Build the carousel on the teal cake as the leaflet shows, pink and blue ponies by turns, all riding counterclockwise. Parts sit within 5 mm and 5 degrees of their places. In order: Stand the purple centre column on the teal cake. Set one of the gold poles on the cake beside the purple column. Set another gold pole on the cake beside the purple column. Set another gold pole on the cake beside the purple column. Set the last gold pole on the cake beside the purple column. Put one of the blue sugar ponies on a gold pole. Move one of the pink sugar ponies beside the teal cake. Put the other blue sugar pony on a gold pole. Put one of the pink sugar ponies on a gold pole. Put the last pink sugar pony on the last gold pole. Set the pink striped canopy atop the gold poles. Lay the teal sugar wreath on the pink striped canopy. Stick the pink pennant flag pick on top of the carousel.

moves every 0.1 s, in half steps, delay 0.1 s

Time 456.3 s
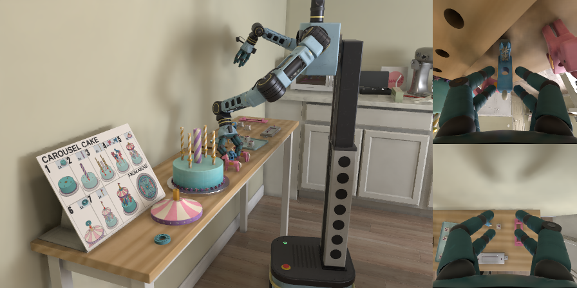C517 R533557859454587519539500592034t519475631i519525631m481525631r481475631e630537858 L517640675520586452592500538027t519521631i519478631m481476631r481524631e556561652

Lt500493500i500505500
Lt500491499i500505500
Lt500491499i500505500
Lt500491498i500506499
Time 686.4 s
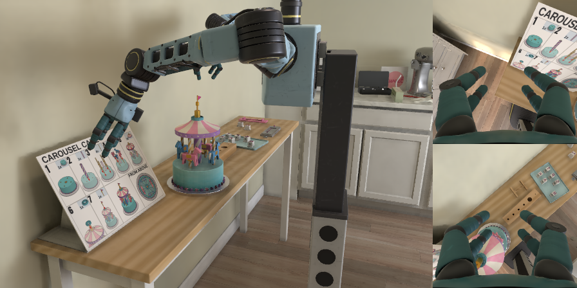C517 R489548662477587544590502544048t519468631i519532631m481531631r481468631e556497691 L431569487450587501502500600061t519539631i519461631m481461631r481539631e523504448

hold
hold
hold
hold
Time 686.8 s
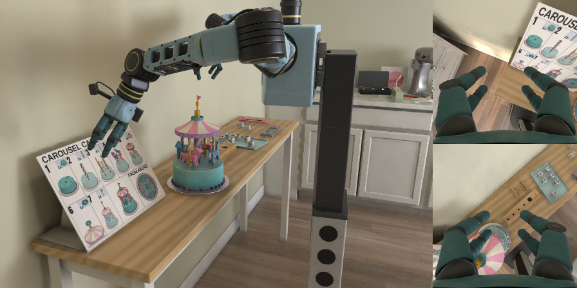C517 R489548662477587544590502544048t519468631i519532631m481531631r481468631e556497691 L432569487450586501502500600061t519539631i519461631m481461631r481539631e523504448

done
